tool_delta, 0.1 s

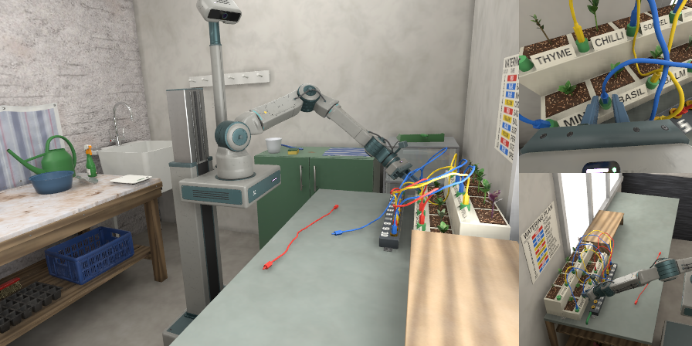R 585 380 1241, 57 62 -55, -70 1 -71, 24. Base. Camera 472, -1 23 97, 100 6 0

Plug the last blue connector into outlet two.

R503499476500500500500 B500500500
